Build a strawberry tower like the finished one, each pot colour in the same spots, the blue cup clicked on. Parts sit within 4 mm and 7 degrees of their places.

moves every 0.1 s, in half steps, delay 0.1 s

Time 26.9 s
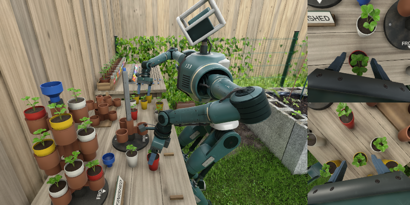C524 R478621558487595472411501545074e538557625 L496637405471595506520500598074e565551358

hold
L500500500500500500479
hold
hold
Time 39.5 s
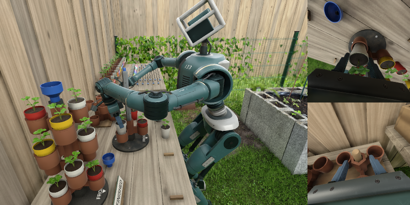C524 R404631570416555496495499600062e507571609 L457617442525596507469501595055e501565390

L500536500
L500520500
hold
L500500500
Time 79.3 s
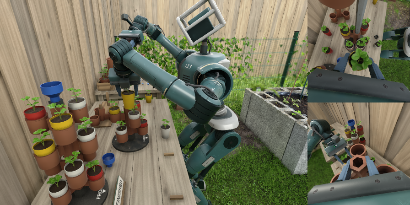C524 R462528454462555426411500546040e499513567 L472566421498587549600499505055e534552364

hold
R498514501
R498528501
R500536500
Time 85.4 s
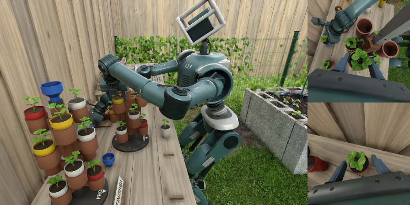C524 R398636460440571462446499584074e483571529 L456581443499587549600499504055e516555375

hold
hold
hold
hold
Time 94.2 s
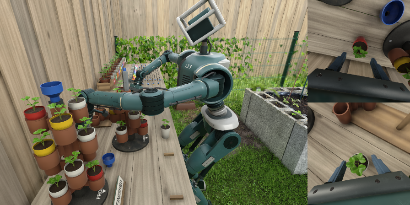C524 R455636558468587463425501567075e528562622 L414622423475597498505500400072e498562395

R500500500
R498500501501500502478
hold
hold
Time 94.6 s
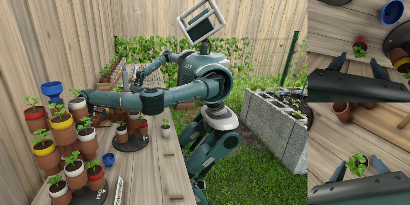C524 R455636558467587463425500567064e528562622 L414622423475597498505500400072e498562395

hold
hold
hold
R503476497499500498497
R504450490499500498497
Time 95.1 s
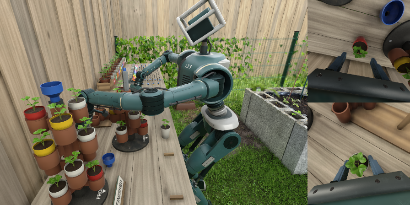C524 R455636558467587463425500567055e529562622 L414622423475597498505500400072e498563395

R507432471e504478500 L500500500
R515424453
R519422438
R521426432
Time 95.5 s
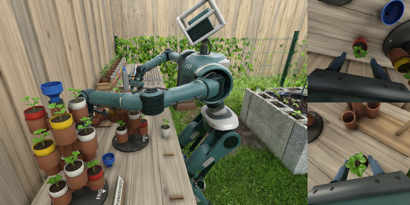C524 R458621550467587463426500567055e528557621 L414622423475597498505500400072e498563395

R522428430
R525430426
R525434426
R525434424500500500500e454458467
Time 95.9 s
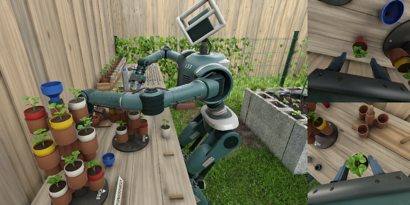C524 R463606535467587464426500567055e520551617 L414622423475597498505500400072e498563395

R525434426e457450464
R527434426
R529434425
R530432427
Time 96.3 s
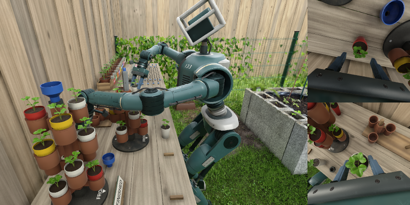C524 R469591519467587464426500567055e511541608 L414622423475597498505499400072e498563395

R528432427
R528434427
R529436425e474440439
R527438421e478438431
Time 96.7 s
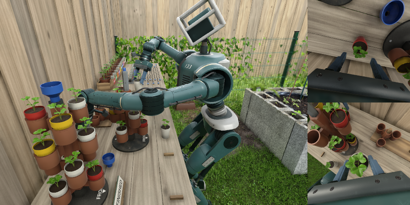C524 R475577503467587464426500567055e504528595 L414622423475597498505499400072e497562395

R523446416e478444422 L500500500
R519458412
R514468405
R508478401
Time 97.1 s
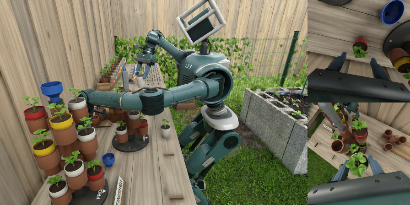C524 R480565482467587464426499567055e499518577 L414622423475597498505500400072e497563395

R503490399
R500498402
R499508420e491490423
R499512442
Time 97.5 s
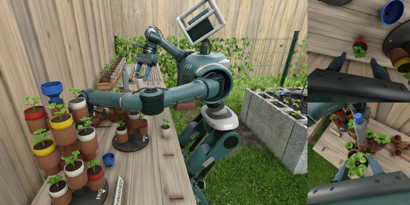C524 R481564463467587464426499567055e496514556 L414622423475597498505500400072e497562395

R498508470
hold
R498500501
hold
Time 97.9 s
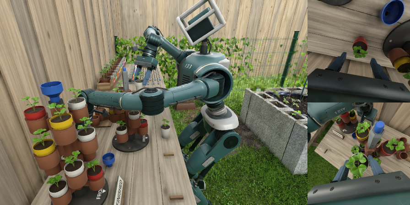C524 R481566458466587464426499567055e496514552 L414622423475597498505500400072e497562395

R500504500
R498518501
R496536502
R497546499
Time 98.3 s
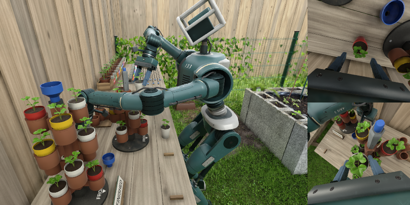C524 R480569458466587464426499567055e495515552 L414622423475597498505500400072e497562395

R500550500
R500544500
R500536500
R500520500
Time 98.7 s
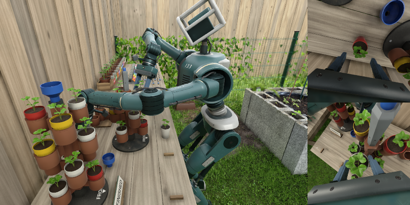C524 R480579458466587464426499567055e492518551 L414622423475597498505500400072e497562395

hold
hold
hold
R500500500500500500517
hold
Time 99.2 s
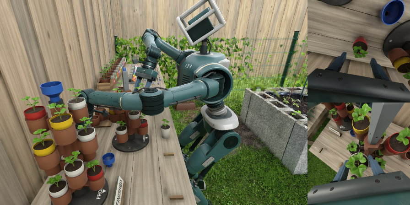C524 R480580458466587464426499567055e492519551 L414622423475597498505500400072e497562395

hold
hold
R507486506
R516460517
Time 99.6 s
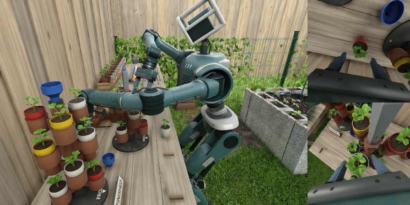C524 R480580458466587464426499567072e493518552 L414622423475597498505500400072e497562395

R518436533496498502490
R514424548493494505500
R496436562492492508500e525492585
R470460573492490508500
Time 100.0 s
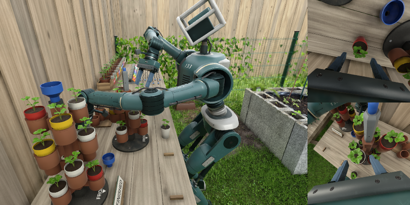C524 R483566466465585460424500565062e497515565 L414622423475597498505500400072e497563395

R450486577491490508500
R439508578490490507500
R438524574488490507500
R440534569487490510500
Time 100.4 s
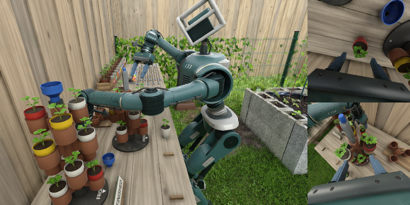C524 R472565482464579451419500559062e499526587 L414622423475597498505500400072e497563395

R442544564487492510500
R442556557489494509500e519562561
R439564552491494508500e518558549
R441564545490494507500e513558536
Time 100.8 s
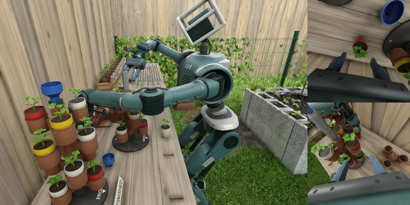C524 R458577497462571440415500553062e503540601 L414622423475597498505500400072e497562395

R440566543492496506500e510556528
R438568544493496505500e509548522
R437568542495496504500
R437568540494496502500
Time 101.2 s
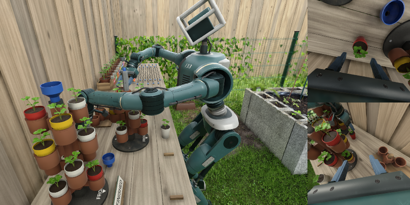C524 R446590505463567436414500550062e504552606 L414622423475597498505500400072e497563395

R437564540493498503500
R437566540493498505500
R436568538495496504500
R435568536495496504500
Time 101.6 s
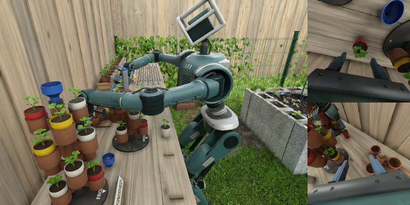C524 R433605513463563431412501548062e503563605 L414622423475597498505500400072e497563395

R435566536495498504500
R436566534493498505500
R441562529493498505500
R452550520493498505500
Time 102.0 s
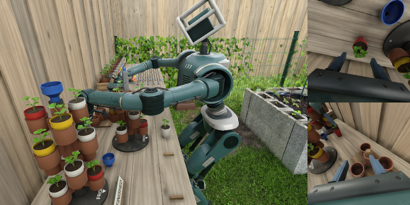C524 R418619520463558428411501546062e500576600 L414622423475597498505500400072e497563395

R469530509493498505500
hold
R498502501
hold
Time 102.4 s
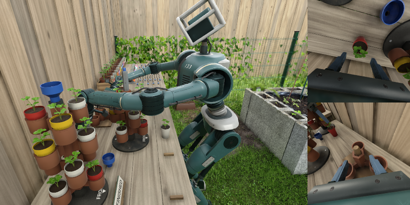C524 R413625522463555425411501545062e499580598 L414622423475597498505500400072e497563395

hold
R487518475
R473534453501500502500
R473540446
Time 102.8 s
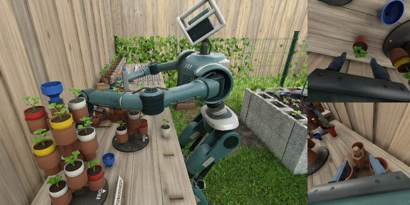C524 R410628517463555425410500545062e496583593 L414622423475597498505500400072e497563395

R478530459
R488516477
R494506492
hold
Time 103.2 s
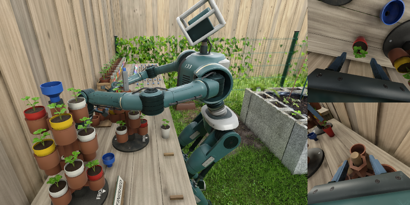C524 R407633511462555425411500545062e493585586 L414622423475597498505500400072e497563395

R501500502500502500468
hold
hold
hold
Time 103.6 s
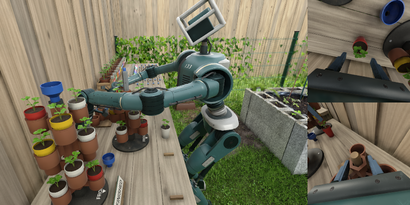C524 R407633511462555426411500545044e493585587 L414622423475597498505500400072e497563395

hold
hold
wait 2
R500472500
R500446500
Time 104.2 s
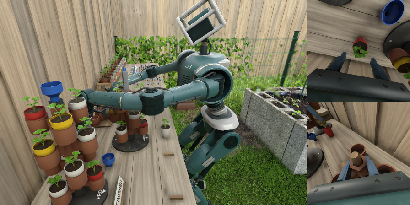C524 R408632511462555426411500545040e493584587 L414622423475597498505500400072e497563395

R498428501
R500424500
R500422500e497448514
R501422497500498500500e495450509
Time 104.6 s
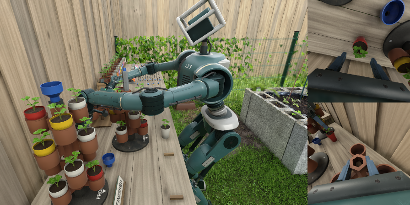C524 R407617511462555426411500546040e492575591 L414622423475597498505500400072e497563395

R501422497500496500500
R507420495500492500500
R516414482500486500500
R528406469500482500500
